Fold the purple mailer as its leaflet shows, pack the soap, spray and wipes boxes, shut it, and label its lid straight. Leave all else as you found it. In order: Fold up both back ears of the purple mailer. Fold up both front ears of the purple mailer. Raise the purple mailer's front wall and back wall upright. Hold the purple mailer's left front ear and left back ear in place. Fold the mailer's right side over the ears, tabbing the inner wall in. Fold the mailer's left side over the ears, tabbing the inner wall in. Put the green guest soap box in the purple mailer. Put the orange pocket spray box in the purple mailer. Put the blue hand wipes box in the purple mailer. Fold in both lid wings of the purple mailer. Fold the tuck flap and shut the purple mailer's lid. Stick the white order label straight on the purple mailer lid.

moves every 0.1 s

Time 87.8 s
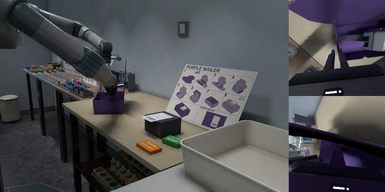C513 R451593619500563577508577437000e443520488 L438576622500600500506500400017e383479679

R498506503 L500516501
L500516501
R498506503
hold
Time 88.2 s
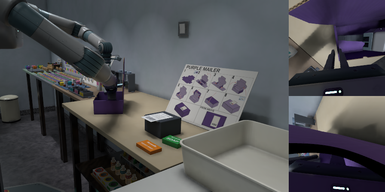C513 R451593619500564577508577437000e443520488 L438576622500600500506500400017e383480679

hold
R498504501 L500517501
R498502500 L500519502
R498502499 L500521502
R498501498 L500522502
L499523502
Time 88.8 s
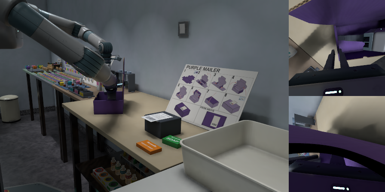C513 R451593619500564577508577436000e443520488 L438576622500600499506499400017e383480679

R498501498
hold
hold
R500502499499499500500
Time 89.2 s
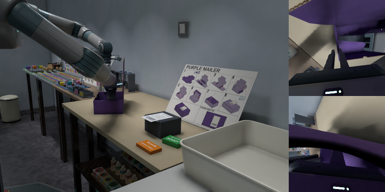C513 R451593618500564577507577436000e443520488 L438577622500600499506499400017e383480679

hold
hold
hold
R500495495 L500518502
R501487489 L500511503
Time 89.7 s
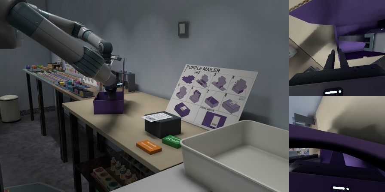C513 R451593618500564577508577436000e443520487 L438577622500600499506499400017e383480679

R502474478 L500498503
R502463471 L500486503e501489502
R501463471 L500479502
R498469475 L498475500
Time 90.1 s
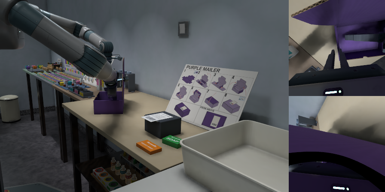C513 R452586612500565576508576436000e446517477 L439576623499600500506500400018e383478680

R497480484 L497481498
hold
R499496497
hold
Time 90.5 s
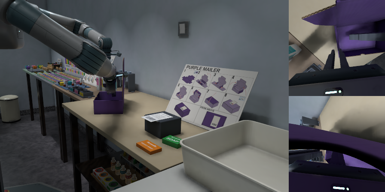C513 R452579607499564576508576436000e447514473 L438570623500600501506501400018e382475681

L500500500
hold
hold
hold
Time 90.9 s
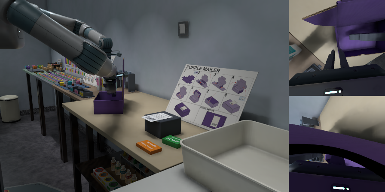C513 R452579607499564576508576436000e447514473 L439570623500600501506501400018e382475681

L499499499
L499499498
hold
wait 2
R496497494500500500540 L499497502
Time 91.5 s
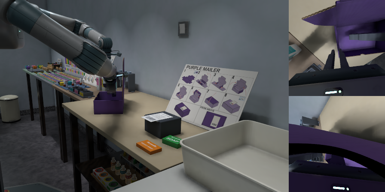C513 R452579607499564576508576436000e447514473 L439570623500600501506501400018e382475681

R492493486500500500540 L501494505
R487485472498502501540 L504488512
R482477459495503502529 L507483517
R483472447492505503500e501483458 L511477524
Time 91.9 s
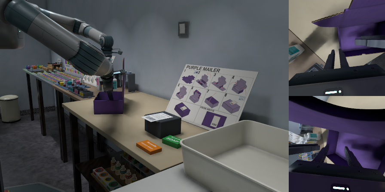C513 R448574598500567574506574433065e446514466 L440566627500600500506501400018e381473682

R486470440489507504500 L514473529
R493471434487508505500 L520471531
R500474431486509505500 L524471530
R509479429486509505500 L528475523
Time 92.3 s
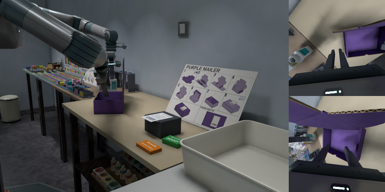C513 R446567580503575566497566425065e447506451 L445558636500600500506500400018e379468684

R515484428486510505500 L528481514
R521489427486510504500 L523487507
R525493427486510504500e496465460 L517491502
R529496429486510503500e495467463 L510495500
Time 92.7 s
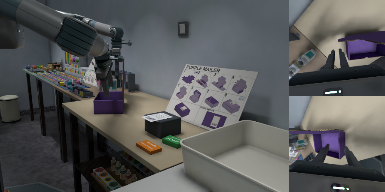C513 R453562555506585552485553416065e446496437 L454553639499600500506500400018e382466682

R531498430486511503500e493471466
R533501431487511502500e491475469 Le503498497
R535502432487511502500e491477473
R536504433486511502500e491480475
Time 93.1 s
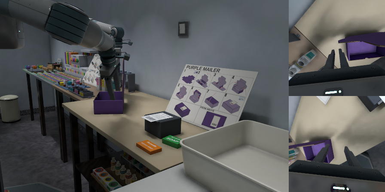C513 R463563536509591540475541413065e443487426 L455553639500600501506501400018e383466681

R538504434486512501500e492483480
R539505435486512501500e494483484
R541505435487512500500
R542505436487512499500
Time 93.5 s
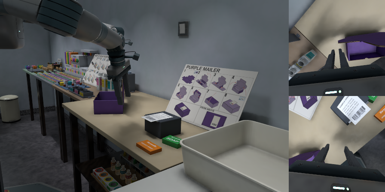C513 R477565513512596524461527412065e440481420 L455553639500600501506501400018e383465681

R543506437487512499500
R545506438487513498500
R547506440487513498500
R548505442487512497500
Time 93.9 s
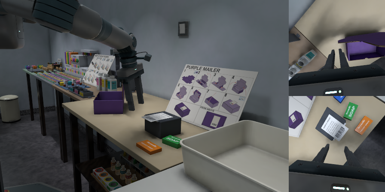C513 R492567493516598509450515415065e439479417 L455553639500600501506501400018e383465681

R550505443487512497500
R552504446487512497500
R554505448487512496500
R557508453488512495500
